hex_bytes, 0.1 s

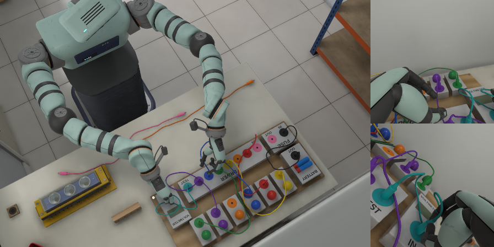R -75 1280 266, 12 97 -19, 49 -23 -84, 0, tips 15 31 88, 16 47 90, 6 37 53. L 53 1192 347, -48 77 -41, -65 0 76, 11, tips 13 -23 104, 13 -56 105, 5 -37 63. Base. Camera 2180, -1 92 39, 100 1 0

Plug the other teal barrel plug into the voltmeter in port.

80680C7BB800800800FFF8008008008008008008008008007FE7FD804800800800DDA800800800800800800800800800800800800
